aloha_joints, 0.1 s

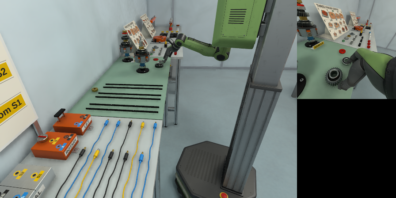R joints 2 29 111 -76 84, 520 -355 861, 43 18 -88, 41 -91 1, 48, tips 15 4 125, 15 90 128, 6 44 74, -10 40 66. Torso joints 706. Base. Camera 16 907 1303, 40 -76 -51, -90 -44 -4
[0.027, 0.513, 1.934, -1.327, 1.471, 0.50, 0.015, 0.004, 0.125, 0.015, 0.090, 0.128, 0.006, 0.044, 0.074, -0.010, 0.040, 0.066, 0.706, 0.000, 0.000, 0.000]

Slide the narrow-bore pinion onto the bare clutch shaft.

[0.070, 0.453, 1.838, -1.242, 1.379, 0.29, 0.015, 0.014, 0.124, 0.015, 0.080, 0.125, 0.006, 0.044, 0.074, -0.010, 0.040, 0.066, 0.706, 0.000, 0.000, 0.000]
